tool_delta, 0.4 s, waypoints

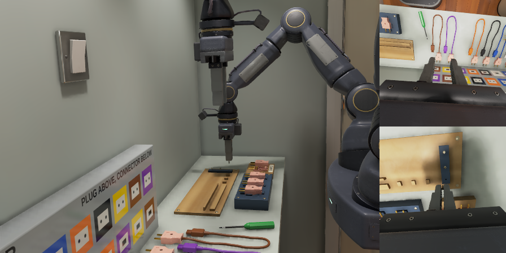R 117 351 1316, 1 100 -1, 24 0 97, 4. L 56 90 797, 1 100 0, -25 0 -97, 30. Base. Camera 417, -1 18 98, 100 5 0

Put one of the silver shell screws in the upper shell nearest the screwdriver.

R446361484497484487496 L500500500500500500500 B500500500
